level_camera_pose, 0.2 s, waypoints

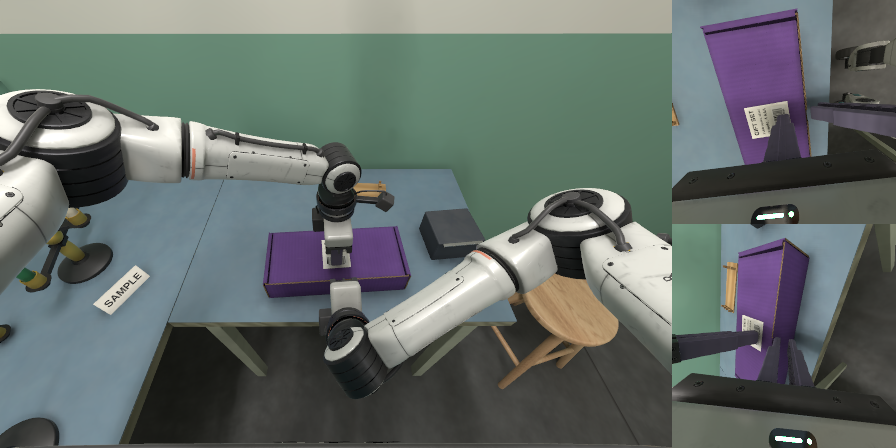R 10 545 261, -5 72 69, 6 69 -72, 14. L 1 522 332, 0 100 0, 7 0 -100, 0. Base. Head 0 50. Camera 1359, 0 77 64, 100 0 0
R503636315495572569506569428014 L500631333500600500507500400000 B500500500 E500500

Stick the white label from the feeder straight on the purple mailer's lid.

R519625316491581558514559420041 L488616332510600501507500400032 E501500
